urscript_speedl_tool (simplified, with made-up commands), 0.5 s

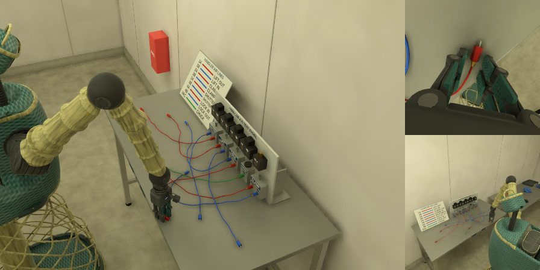R -171 1348 1177, 0 100 0, -63 0 -77, 29. Base. Camera 1368, 0 61 79, 100 0 0

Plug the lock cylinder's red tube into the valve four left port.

speedl(in_tool([-0.002, 0.000, 0.003, 0.00, 0.00, 0.02]), a=5)
rq_move(255)
set_base([0.000, 0.000, 0.000])
